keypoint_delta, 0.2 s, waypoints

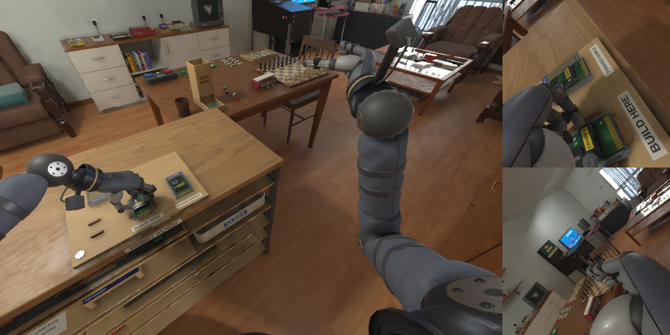R 169 140 499, -59 1 81, 80 -10 59, 96, tips 15 -12 123, 21 106 124, 4 106 125, -13 107 122, -28 104 102. L -328 502 358, 2 100 -1, -79 1 -61, 19, tips 17 -23 107, 17 -69 108, 6 -44 67, -10 -41 60, -22 -41 55. Base. Camera 530, 0 70 71, 100 0 0

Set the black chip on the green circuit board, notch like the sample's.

L499504514507496474498500471t500498499i500503499m500500500r500501501l500500500
